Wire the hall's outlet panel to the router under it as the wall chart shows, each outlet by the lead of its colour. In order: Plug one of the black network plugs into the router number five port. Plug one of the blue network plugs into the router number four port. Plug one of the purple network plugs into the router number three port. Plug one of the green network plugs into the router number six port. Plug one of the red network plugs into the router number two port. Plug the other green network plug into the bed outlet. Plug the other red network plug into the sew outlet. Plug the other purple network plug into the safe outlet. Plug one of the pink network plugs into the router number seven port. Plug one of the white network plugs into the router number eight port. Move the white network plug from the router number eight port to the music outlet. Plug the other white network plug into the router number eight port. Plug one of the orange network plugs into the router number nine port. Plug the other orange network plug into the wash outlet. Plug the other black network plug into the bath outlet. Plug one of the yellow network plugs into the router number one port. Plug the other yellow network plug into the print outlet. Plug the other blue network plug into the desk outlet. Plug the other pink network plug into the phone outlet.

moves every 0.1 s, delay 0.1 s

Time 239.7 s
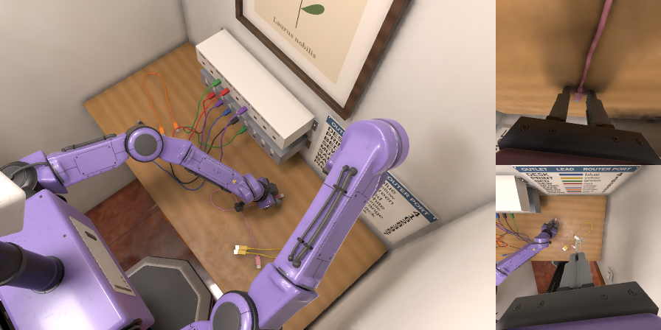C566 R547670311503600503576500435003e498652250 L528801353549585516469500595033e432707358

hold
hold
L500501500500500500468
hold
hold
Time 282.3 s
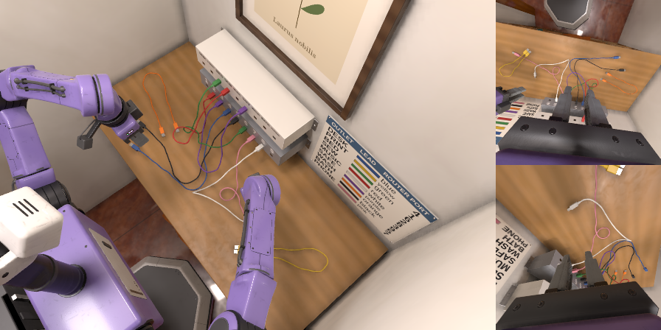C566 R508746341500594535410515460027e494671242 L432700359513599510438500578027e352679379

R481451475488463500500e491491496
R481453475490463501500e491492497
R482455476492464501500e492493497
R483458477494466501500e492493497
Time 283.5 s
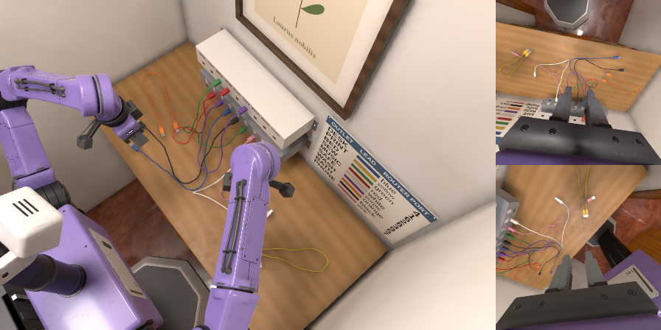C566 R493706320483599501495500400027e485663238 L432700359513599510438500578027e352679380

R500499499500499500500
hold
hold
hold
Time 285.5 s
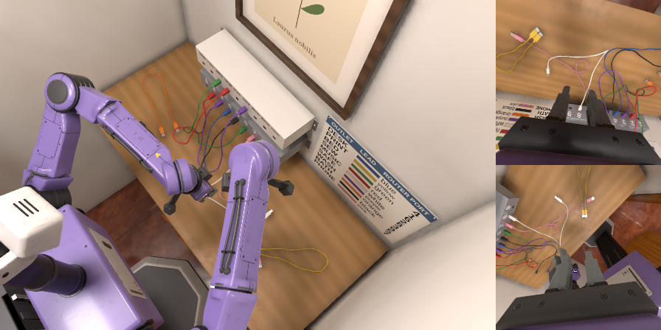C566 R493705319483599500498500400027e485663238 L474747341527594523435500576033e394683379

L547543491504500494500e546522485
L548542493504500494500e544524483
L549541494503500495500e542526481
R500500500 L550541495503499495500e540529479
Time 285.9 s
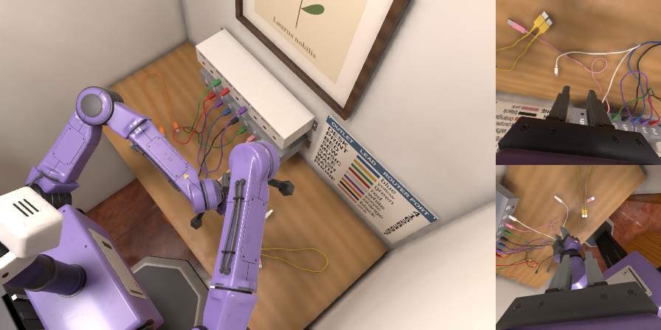C566 R493705319483599500498500400027e485663238 L491762338531591527435499576033e411690374

L549541495503499495500e538532477
L547541496503500495500e535533476
L540540496503500496500e528532478
L531538497502500496500e522531482
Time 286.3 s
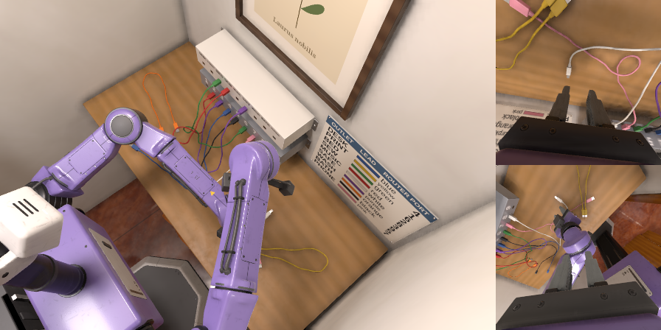C566 R493705319483599500498500400027e485663238 L508777336535588531434500575033e425701365

L519531498
L509521500
L503512500
hold
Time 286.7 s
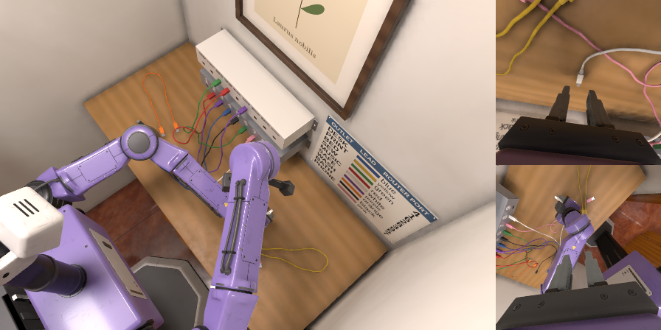C566 R493705319483599500498500400027e485663238 L517788335537587533434500575033e431710360

hold
hold
L501504501
L502509503500499500500
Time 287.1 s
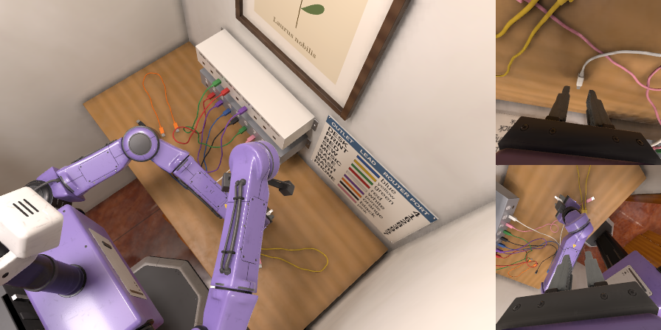C566 R493705319483599501498500400027e485663238 L517790335538587533434501575033e431711360

L503517504501498500500
L504522504501497500500
L503524502
L502521501500499500500e503514497
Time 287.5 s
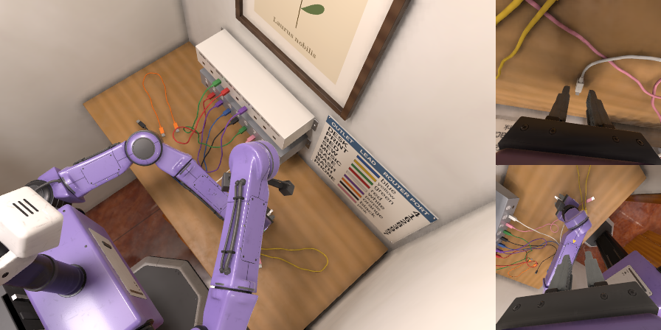C566 R493705319483599500498500400027e485663238 L518796336537586534432500574033e432713358

L500515500e502511499
L499509500
hold
hold
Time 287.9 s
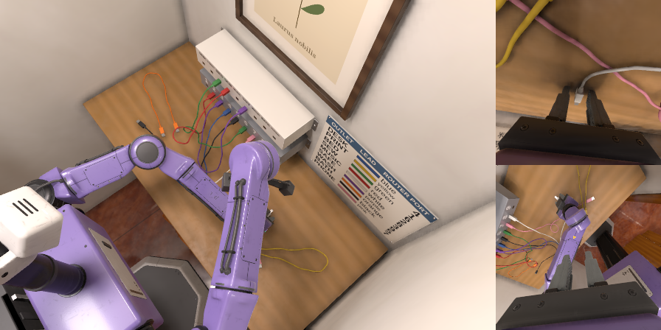C566 R493705319483599500498500400027e485662238 L518801336537586534432500573033e433717357

hold
L500501500500500501467
hold
hold
hold
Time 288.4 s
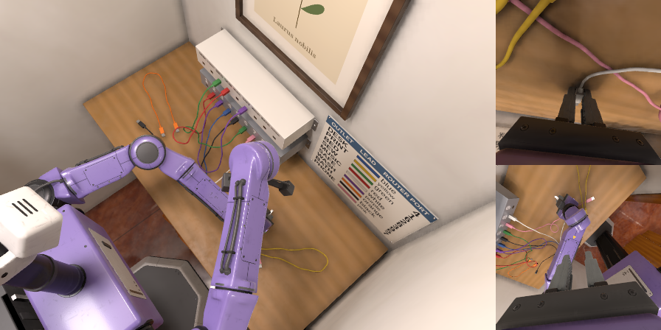C566 R493705319483599501498500400027e485662238 L518801336537587534432500573012e434717357

hold
hold
hold
L499499501500500500500
L499497501
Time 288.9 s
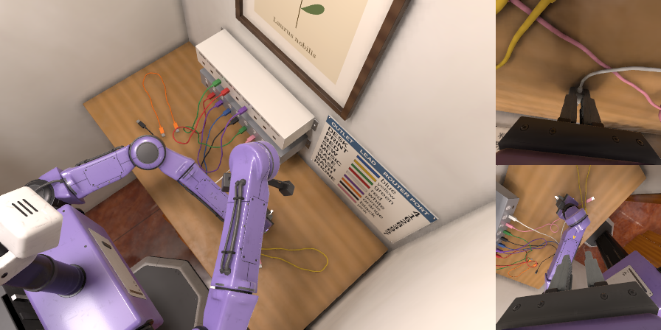C566 R493705319483599501498500400027e485662238 L518801336537587534432500573012e434718357

L500494501498500498500
L500491500495500496500
L500492500491500492500
L500493500487500490500
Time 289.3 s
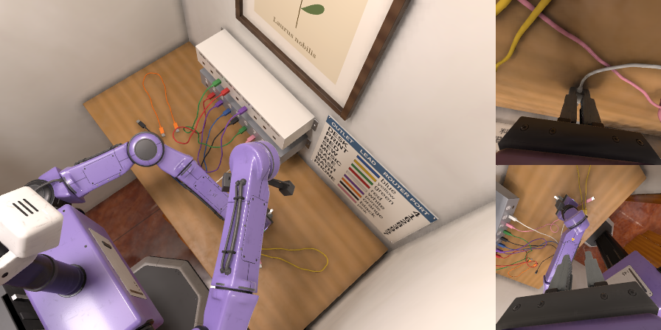C566 R493705319483599501498500400027e485662238 L518799336539587531432504573012e433716359

L500495500485500487500e481502528
L500495500484500486500e479505529
L500495499484500485500e478507528
L500494499485500485500e478509526
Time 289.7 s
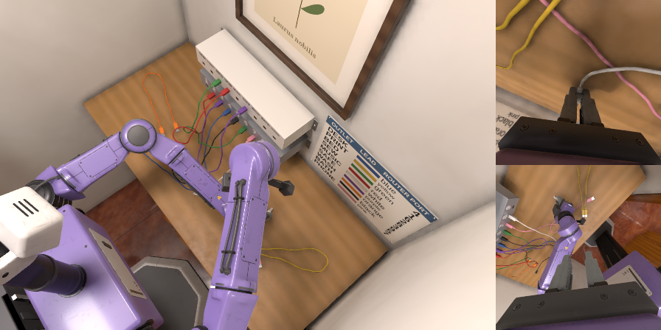C566 R493705319483598501498500400027e485663238 L518797336552584516434528570012e427716368

L500496499485500485500
L500497500485500485500
L500499500485500485500
L500502500484500485500
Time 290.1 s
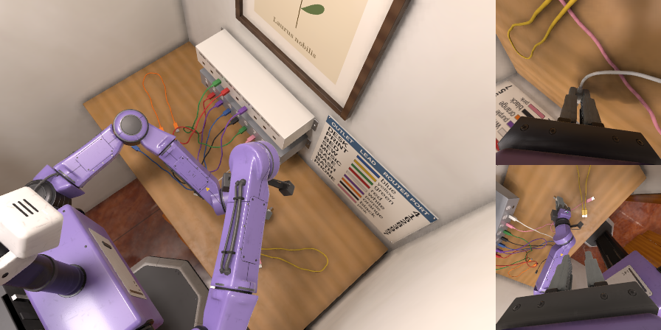C566 R493705319483599501498500400027e485663238 L518795336566575501441551563012e419720377

L500504499484500485500
L500504500485500485500
L500504499487500486500
L500504500488500488500
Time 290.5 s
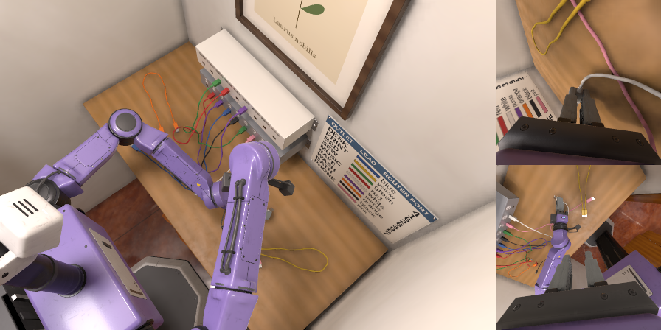C566 R493705319483599501498500400027e485663238 L518797336578561488452572551012e410730383

L500503500492500491500e480535503
L500501501495500494510
L501499500498500497503
L502497499499500499504
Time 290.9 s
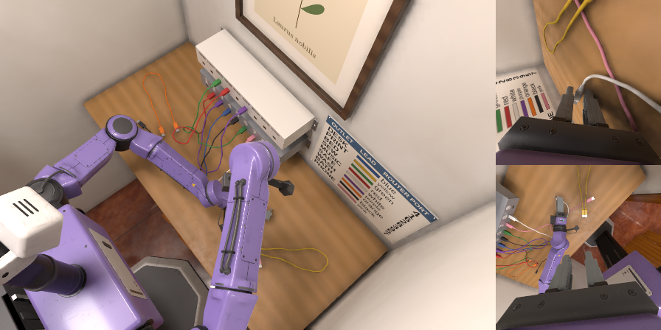C566 R493705319483599501498500400027e485663238 L518797336584551483460581544022e403742385

L500495498
L498492499500500500503
L492488500
L488484501501500501500
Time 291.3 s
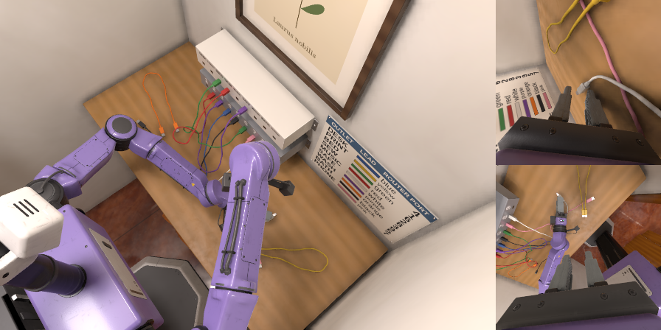C566 R493705319483599501498500400027e485663238 L518796336584551483460581543028e403742385

L487483502502500503500
L489485501505500506500
L494491500508500510500
L498496498511501513503
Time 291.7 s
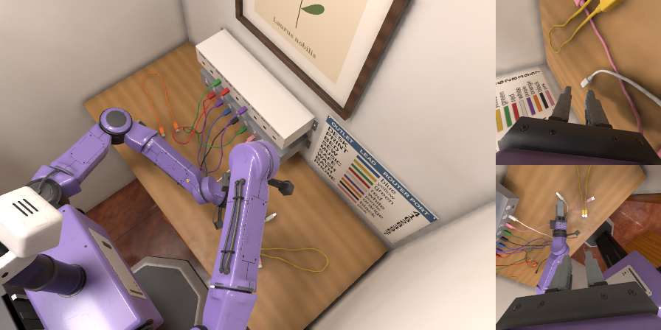C566 R493705319483599500498500400027e485663238 L514790336582555485457577546028e401737388

L501499499513501516500
L502499499514501516500
L502499499514500516500
L502499499515500516500e527473479
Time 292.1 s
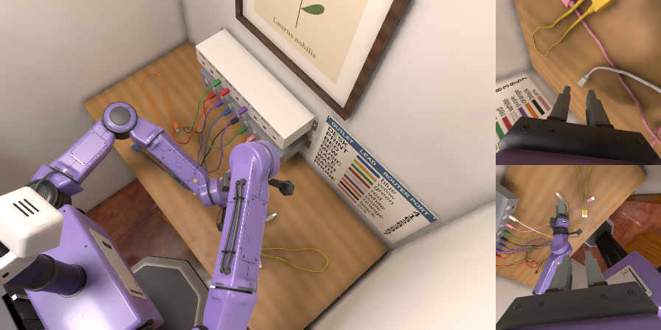C566 R493705319483599500498500400027e485663238 L514789336571570494445561557031e409723385

L503499499515500516500
L503498498516501516500
L503497499516500515500
L502497499517500514503
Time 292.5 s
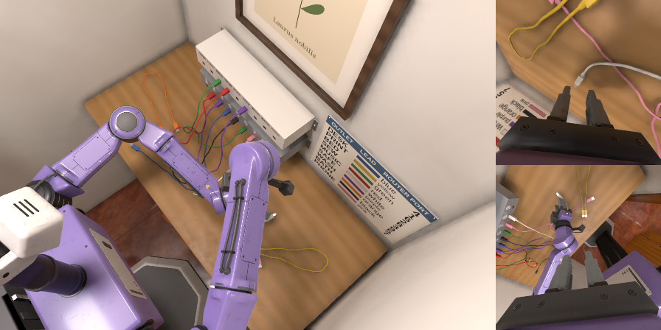C566 R493705319483599500498500400027e485663238 L515789335556582508436537567031e418715376

L502497499517500513500
L503497499517501513500e522494471
L503499499515500511500
L502502499512500509500
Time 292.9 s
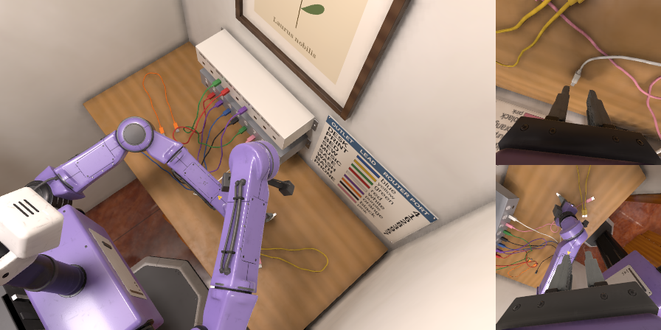C566 R493705319483599500498500400027e485663238 L516788335543587525432512573034e427710366

L501504500508500506500
L500504500505500503500
L500504500
hold
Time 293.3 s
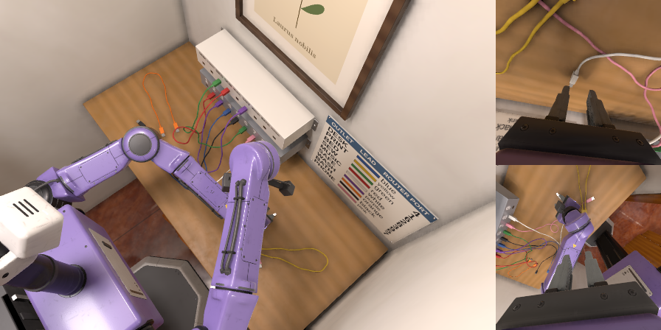C566 R493705319483599500498500400027e485663238 L517789335537587534432500573034e431710359

hold
hold
L498494506
L495487513500501501500
L490476524e483487521
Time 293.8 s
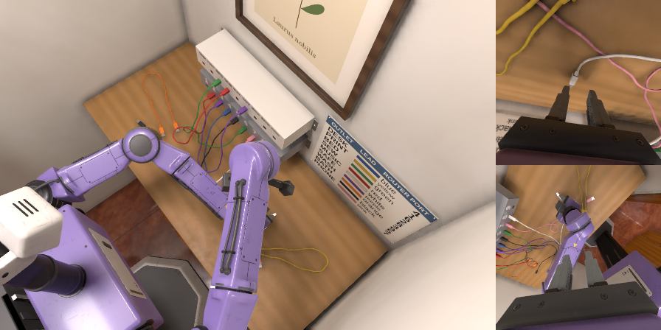C566 R493705319483599501498500400027e485663238 L517790335537586534432500573034e431710359

L485468534500502500497
L482462543500502500497
L480462549500502500500e463481534
L478465552500502500500e459485534
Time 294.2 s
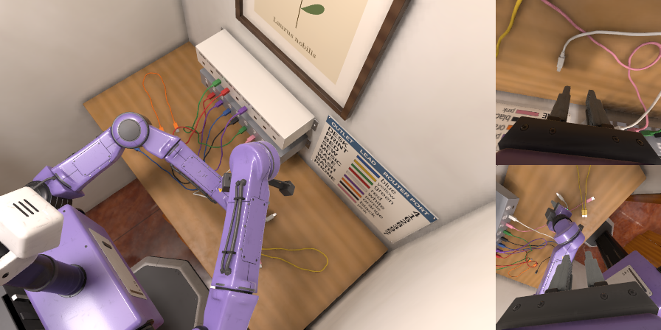C566 R493705319483598501498500400027e485663238 L512779346538586534433500575031e424704368

L477470554500502500500e457490533
L477476555500502501500e458494529
L478485554500502501500e462499525
L485499548500502501500e471507520
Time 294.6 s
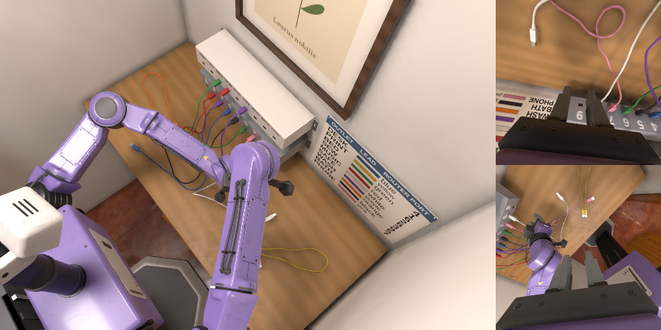C566 R493705319483598501498500400027e485663238 L505768365539586532436500577031e409700380

L494513540
L506522531
L514523524
L515517516
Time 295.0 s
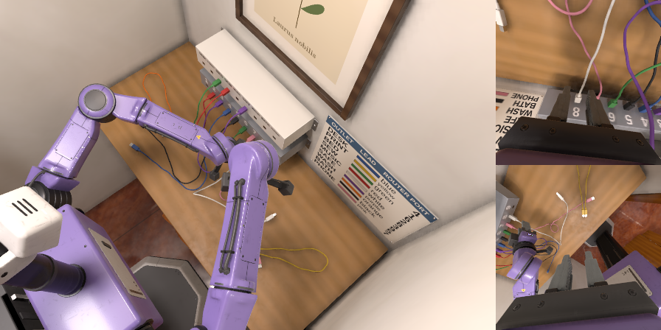C566 R493705319483599501498500400027e485663238 L502770380538587531437500578031e402703385

L511510509
L506504504
L503502502
hold
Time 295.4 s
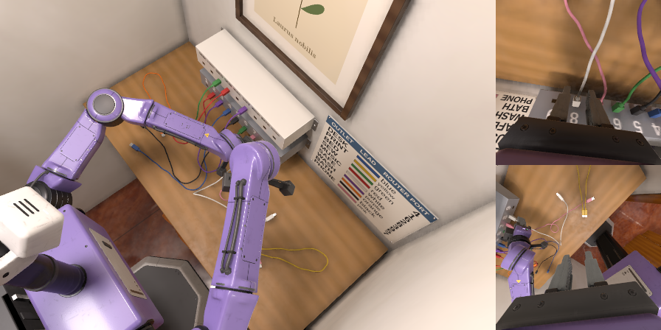C566 R493705319483599501498500400027e485663238 L506775385538587532437499578031e406706384

hold
hold
hold
L502499501
L504499504
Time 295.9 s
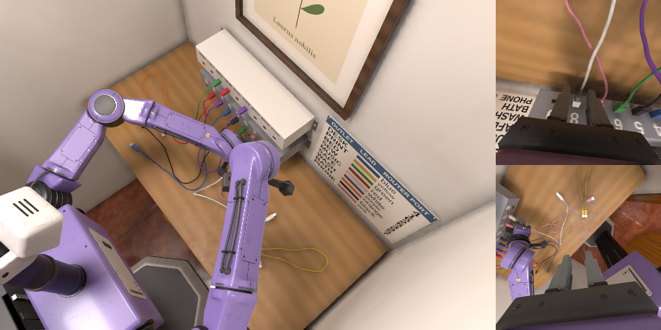C566 R493705319483599500498500400027e485663238 L507776385538587532437500578031e406707384

L508498507
L511498509500500499500e505508499
L510498509e505507499
L508499507
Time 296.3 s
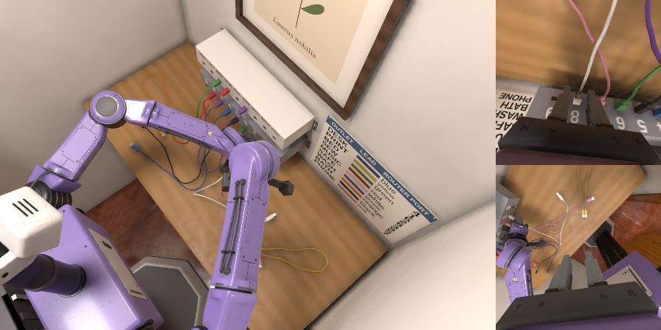C566 R493705319483599501498500400027e485663238 L509775387539587532437500578031e407708384

hold
hold
hold
L500500500500500500469
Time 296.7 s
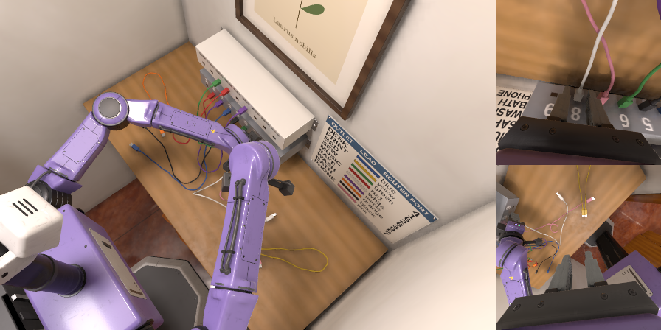C566 R493705319483599500498500400027e485662238 L511775389539586532437500578031e409709383

hold
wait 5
L499500499
L497500498
L495500496
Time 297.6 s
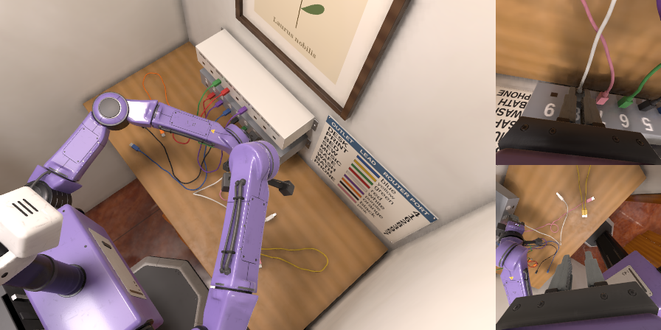C566 R493705319483599501498500400027e485662238 L511775389539586532437500578014e409709383

L493500494
L492499493
L490499491
L489498490
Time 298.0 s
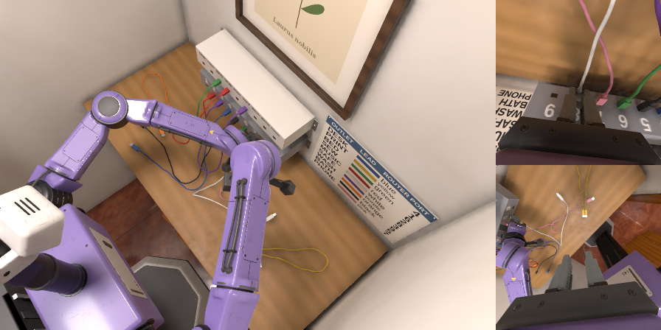C566 R493705319483598500498500400027e485662238 L510775388540586532437500578014e407708384

L488497490
L486496489
L484495487
L484495487e487495505
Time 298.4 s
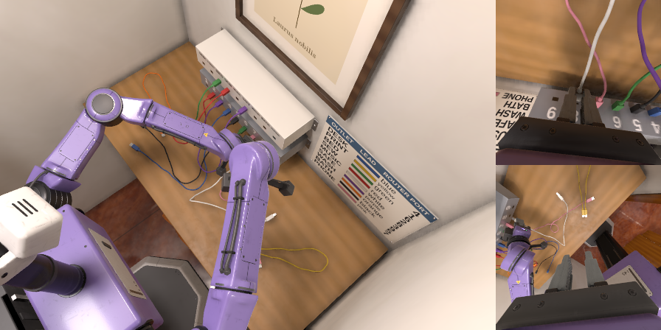C566 R493705319483599501498500400027e485662238 L505774384539586532437500578014e405706385

L487496489
L491497492
L495498496
hold
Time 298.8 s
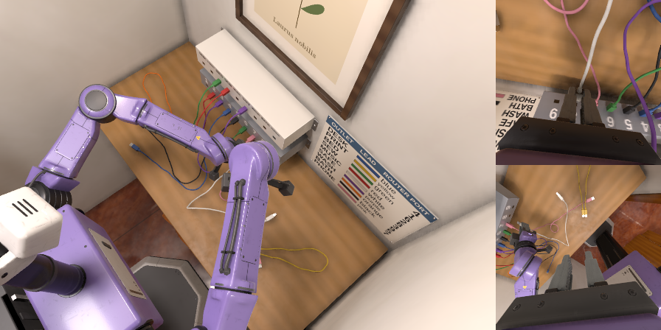C566 R493705319483599501498500400027e485663238 L501772380539586532437500578014e401704386

hold
hold
L499493500
L499484501
L497469504
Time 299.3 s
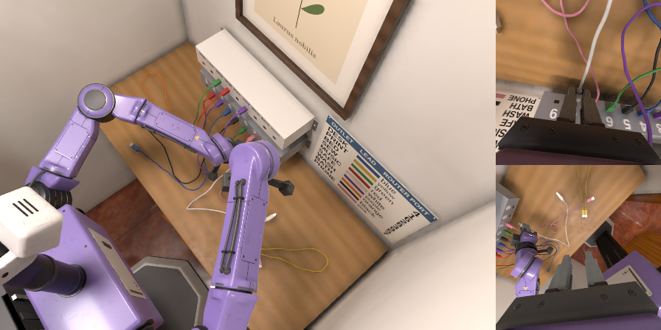C566 R493705319483599500498500400027e485663238 L500772380539586532437500578014e401703386

L495457506e487486501
L492448509
L489446512
L486446515
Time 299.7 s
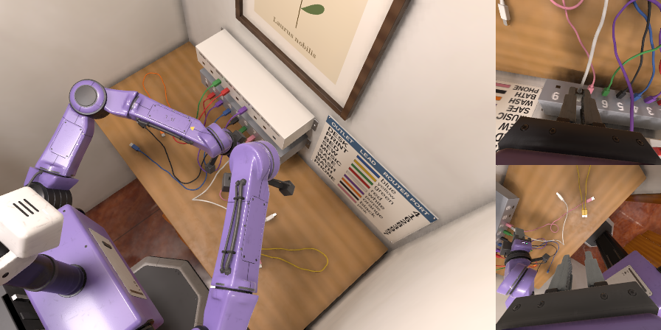C566 R493705319483599501498500400027e485663238 L498758382539586532437500578014e397699387

L484450518e479486501
L478460524e474493505
L473473530e470500508
L467486537e465507511
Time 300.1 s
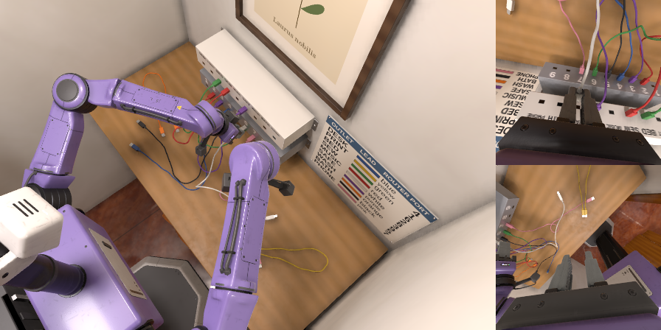C566 R493705319483598501498500400027e485663238 L493741388539586531437500578014e389693387

L466496540
L473504540
L484510536
L499515529
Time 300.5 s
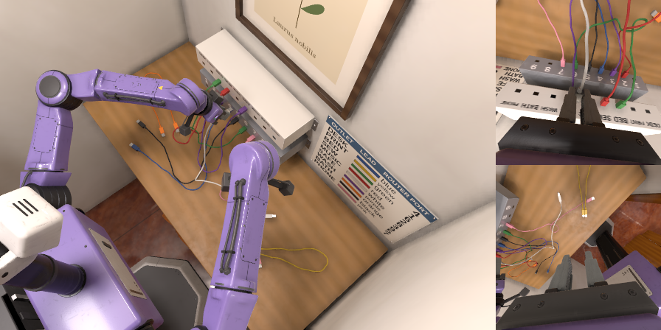C566 R493705319483599500498500400027e485663238 L482738401540586531437500578014e377696391

L510516523
L513513515
L510508509
L505504504
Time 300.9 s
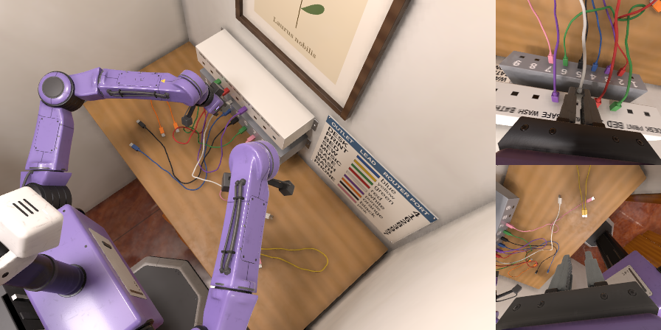C566 R493705319483599501498500400027e485663238 L483743411539587531437500578014e378699392

L502501502
hold
hold
hold
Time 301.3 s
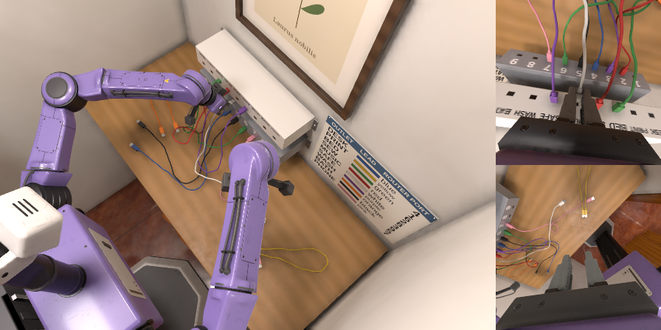C566 R493705319483599501498500400027e485663238 L484744412539586532437500578014e379699392

hold
hold
hold
hold
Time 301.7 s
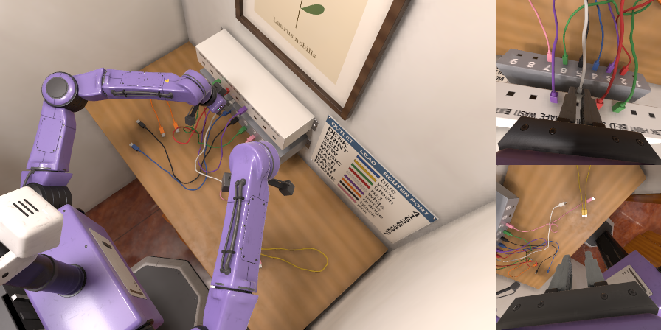C566 R493705319483599500498500400027e485663238 L485744412539586532437500578014e379699392

L502499502
L504499504
L507499506
L509500508
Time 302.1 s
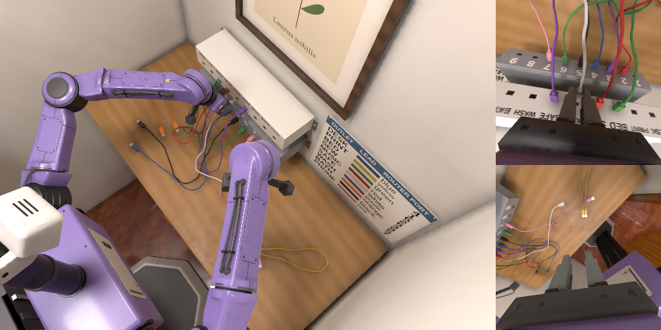C566 R493705319483599500498500400027e485663238 L485744412539586532437500578014e380699392

L511500509501500499500e510504500
L511500510e510505500
L512500510
L513500511501500498500
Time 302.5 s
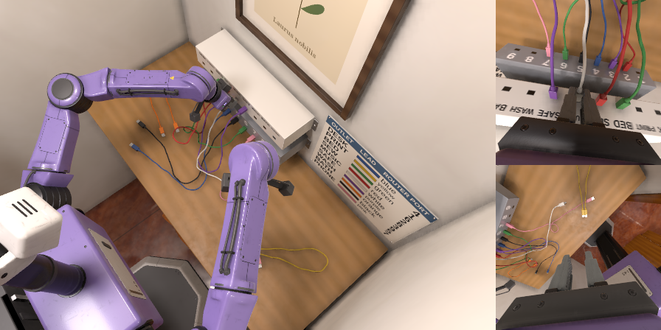C566 R493705319483599501498500400027e485662238 L488744415539586532437500578014e383700391

L513501512
L511501510
L508501507
L505500504502500498500
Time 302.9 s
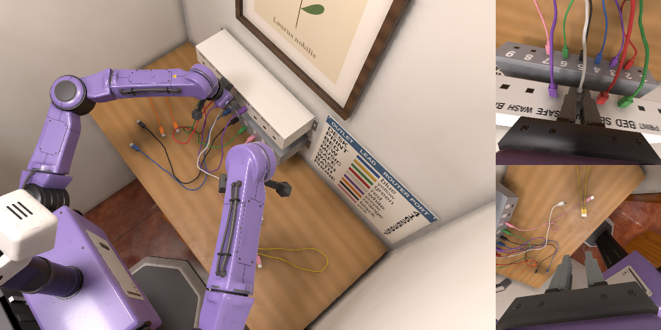C566 R492705318483599501498501400027e485663238 L489743416539587531437500578014e386700391

L501500500501500499500
R504502502 L498500498500500500500
R502501501 L497500498
hold
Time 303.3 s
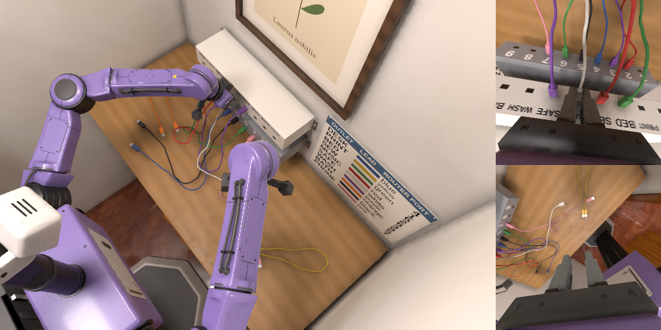C566 R493705319483599500498500400027e485662238 L489743416539587532437500578014e385700391

hold
hold
hold
hold
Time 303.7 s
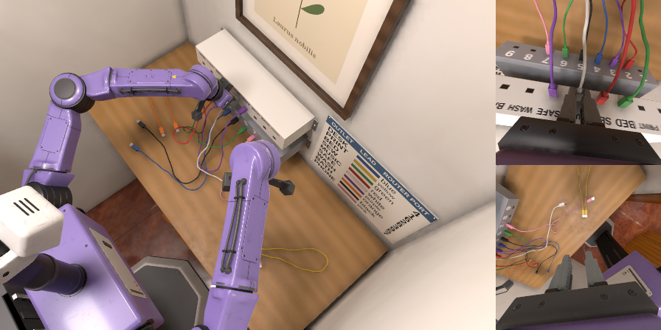C566 R493705319483598500498500400027e485663238 L489743416539586532437500578014e384700391

L498500497499500501513
hold
L498499498
hold
